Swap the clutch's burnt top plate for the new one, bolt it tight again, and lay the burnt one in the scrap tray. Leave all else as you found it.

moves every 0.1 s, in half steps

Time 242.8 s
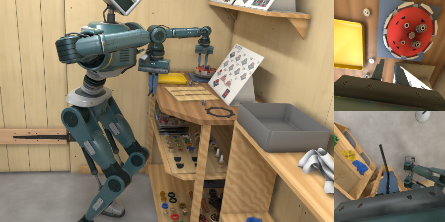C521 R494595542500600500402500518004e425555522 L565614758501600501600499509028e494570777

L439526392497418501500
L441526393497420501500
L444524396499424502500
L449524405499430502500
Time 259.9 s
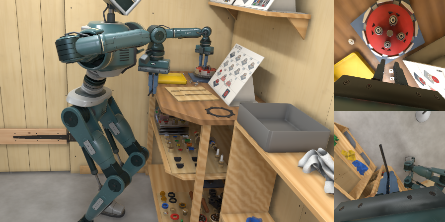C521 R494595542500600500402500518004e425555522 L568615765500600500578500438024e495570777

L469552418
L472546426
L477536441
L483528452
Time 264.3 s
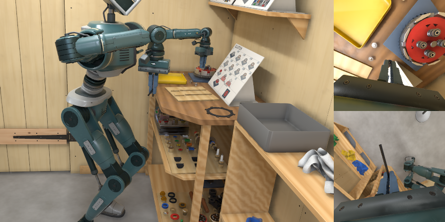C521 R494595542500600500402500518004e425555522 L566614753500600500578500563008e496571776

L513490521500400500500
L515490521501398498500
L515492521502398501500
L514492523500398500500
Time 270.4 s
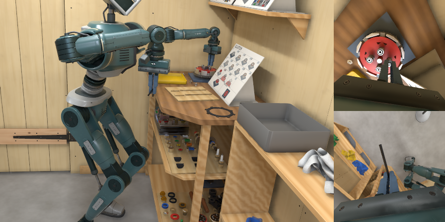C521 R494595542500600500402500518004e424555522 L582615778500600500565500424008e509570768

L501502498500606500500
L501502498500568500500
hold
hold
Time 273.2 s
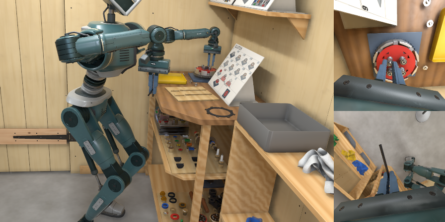C521 R494595542500600500402500518004e425555522 L582615778500600500400500504016e509571767

L500500500500380500500
L500500500499382502500
L500500500499390502500
L500500500500430500500
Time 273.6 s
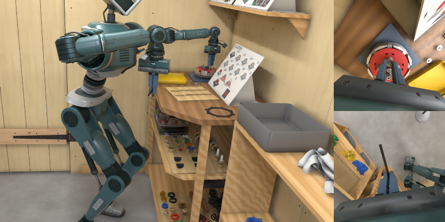C521 R494595542500600500402500518004e425555522 L583615778500600500429500430016e509571767

L500500500500474500500
hold
L500500500500500500500
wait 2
L500500500500500500484
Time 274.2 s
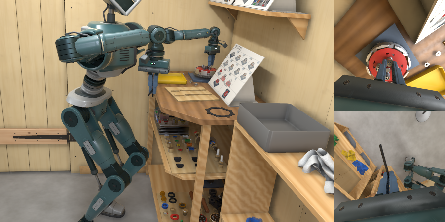C521 R494595542500600500402500518004e424555522 L582615778500600500432500427016e509571767

hold
L500502500
hold
L502502501500508500500
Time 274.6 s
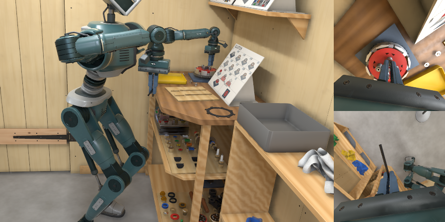C521 R494595542500600500402500518004e424555522 L582615778500600500432500427008e509571767

L502502501500548500500
L502502501500592500500e499492502
L502502501500616500500
L502502501501620498500
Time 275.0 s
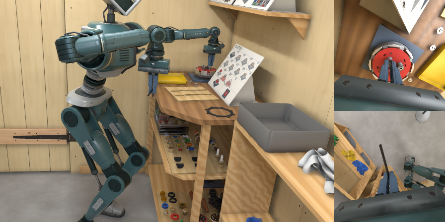C521 R494595542500600500402500518004e424555522 L582615777499600500404499473007e509570767

L502502501501620498500
L502502501501620498500
L502502501500620500500
L504502502500620500500
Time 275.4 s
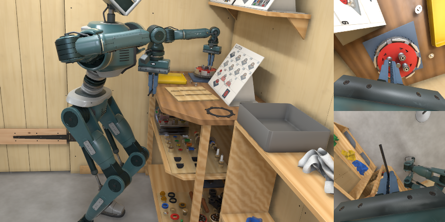C521 R494595542500600500402500518004e424555522 L582615778499600500418499557007e509570767

L504502502499620497500
L504502502499620497500
L504502500499620497500
L504502500501620498500
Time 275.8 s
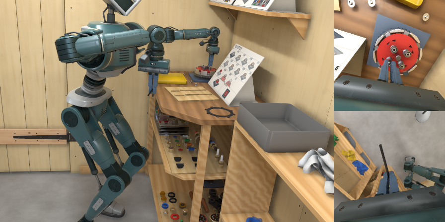C521 R494595542500600500402500518004e424555522 L582615778499600500490500599007e509570768

L504502500501622498500
L504502500499620497500
L504502500498620499500
L504502500498620499500
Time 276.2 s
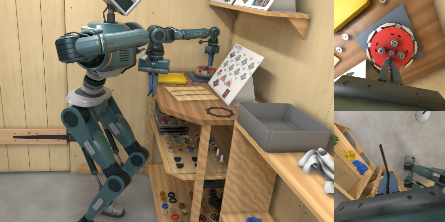C521 R494595542500600500402500518004e425555522 L582615778500600500570500572007e509570768

L503502499499620497500
L503502497499620497500
L503502497500620500500e499494502
L503502497500620500500
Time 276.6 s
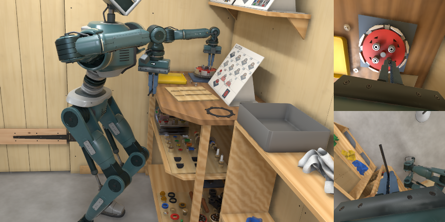C521 R494595542500600500402500518004e425555522 L582615778500600500600500492007e509570768

L503502499500620500500
L503502499498620499500
L501502498498620499500
L501502498500612500500
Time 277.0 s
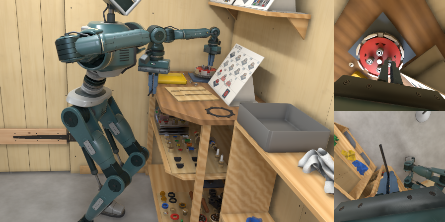C521 R494595542500600500402500518004e424555522 L582615778500600500558500418007e509570768

L501502498500570500500
L501502498500526500500
hold
hold
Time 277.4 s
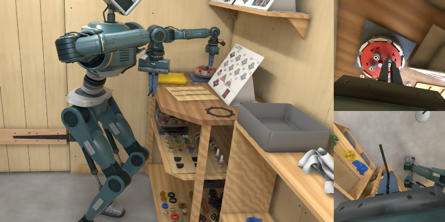C521 R494595542500600500402500518004e424555522 L582615778500600500529500404007e509570768

L501500498500500500510
L501500498500492500508
L500500500500454500500
L499500502500410500500
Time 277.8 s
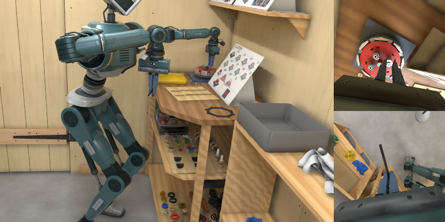C521 R494595542500600500402500518004e424555522 L583615777500600500542500409015e509570767

L499500502500390500500
L500498500500386500500
L500498500500386500500
L500500500500386500500
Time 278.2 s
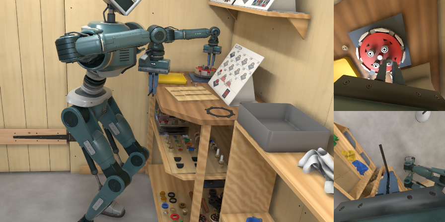C521 R494595542500600500402500518004e424555522 L582615778500600500595500469015e509570768

L500502500500386500500
L500500500500386500500e499496502
L500500500500386500500
L500500500500386500500
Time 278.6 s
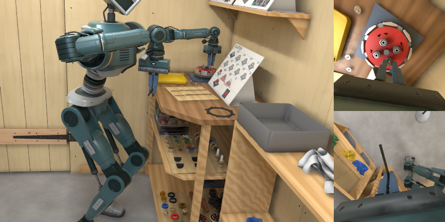C521 R494595542500600500402500518004e424554522 L582615778500600500587500550015e509570768

L500502500500386500500
L500500500500386500500
L500498500500388500500
L500500500500388500500
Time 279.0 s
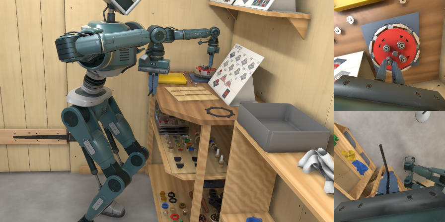C521 R494595542500600500402500518004e424554522 L582615778500600500531500595015e509570768

L500500500500386500500
L500500500500386500500
L500500500499386502500
L500500500499386502500
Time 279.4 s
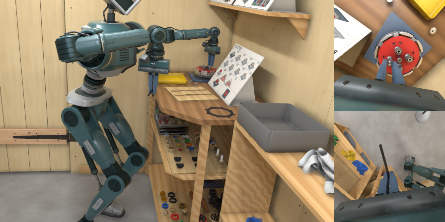C521 R494595542500600500402500518004e424554522 L582615778500600500442500581015e509571767

Re499500502 L500500500500386500500e500494500
L500500500502394501500
L499498502500432500500
hold
